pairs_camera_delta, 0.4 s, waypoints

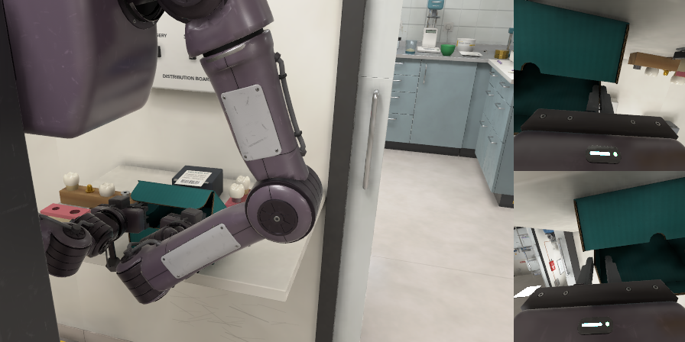R -106 108 1028, 30 -15 94, -94 -19 27, 22. L -269 82 1086, 23 -19 95, -97 -4 22, 2. Base. Camera 582, 2 -93 -37

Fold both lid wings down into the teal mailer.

R: position x=-14 y=-2 z=-54 rotation rx=-5.9 ry=-9.4 rz=-6.6 grip=+30 | L: position x=+1 y=+3 z=+1 rotation rx=-1.9 ry=-0.1 rz=+0.7 grip=-2 | base forward=+0 left=+0 turn_left=+0.0
